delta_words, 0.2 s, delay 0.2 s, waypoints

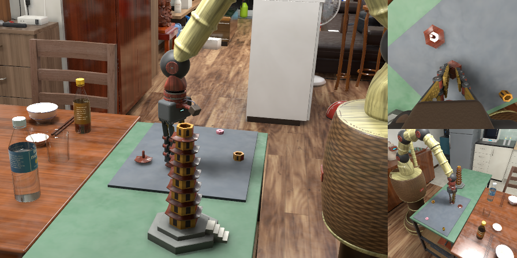R -43 606 1322, 0 100 0, 67 -1 74, 18. Base. Camera 649, 1 37 93, 100 -2 0

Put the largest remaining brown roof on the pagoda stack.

R up 10 tipaway 0 close 7 B500500500
